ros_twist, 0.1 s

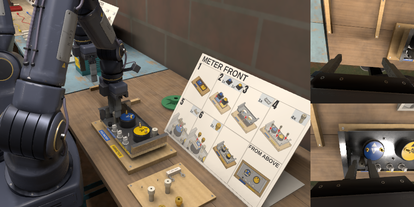R 350 37 78, 0 0 -100, 9 -100 0, 27. L 335 238 151, 1 0 -100, 1 -100 0, 110. Base. Camera 15 -777 595, 45 74 -49, 85 -52 0

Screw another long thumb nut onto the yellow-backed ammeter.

right_twist: {linear: {x: 0.001, y: -0.019, z: 0.073}, angular: {x: 0.00, y: 0.00, z: 0.00}}
right_gripper: {position: 0.027}
left_twist: {linear: {x: 0.000, y: 0.000, z: 0.000}, angular: {x: 0.00, y: 0.00, z: 0.00}}
left_gripper: {position: 0.110}
cmd_vel: {linear: {x: 0.000, y: 0.000}, angular: {z: 0.00}}
